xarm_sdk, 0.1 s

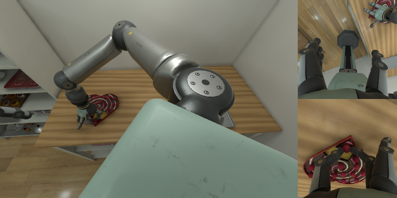R 521 -160 840, 1 5 -100, 57 82 5, 13, tips 0 -18 145, 23 89 140, 0 13 146, -23 87 140. L 408 48 1225, 0 0 -100, 0 -100 0, 126, tips 0 76 145, 23 -74 147, 0 -74 147, -23 -74 147. Base. Head -60 54. Camera 91 -64 1464, 29 -50 -81, -87 -50 0
right.set_servo_cartesian([520.6, -160.4, 840.5, 177.3, -0.9, 145.1])
right.set_gripper_position(88)
right.move_thumb(0.0, -18.0, 144.5)
right.move_index(23.0, 89.3, 139.8)
right.move_middle(0.0, 12.7, 145.9)
right.move_ring(-23.0, 86.8, 140.3)
left.set_servo_cartesian([408.1, 48.4, 1225.3, -179.9, 0.2, 0.0])
left.set_gripper_position(850)
left.move_thumb(0.0, 75.7, 144.9)
left.move_index(23.0, -74.0, 146.6)
left.move_middle(0.0, -74.0, 146.6)
left.move_ring(-23.0, -74.0, 146.6)
base.move(0.0, 0.0, 0.0)
head.move(-60.1, 54.4)

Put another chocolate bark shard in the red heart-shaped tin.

right.set_servo_cartesian([518.8, -157.9, 835.6, 177.3, -0.9, 145.1])
right.set_gripper_position(3)
right.move_thumb(0.0, -14.5, 143.5)
right.move_index(23.0, 92.6, 137.2)
right.move_middle(0.0, 8.4, 144.4)
right.move_ring(-23.0, 86.9, 140.2)
left.set_servo_cartesian([408.0, 48.4, 1225.4, -180.0, 0.2, 0.0])
base.move(-0.1, 0.0, 0.0)
head.move(-60.0, 54.4)
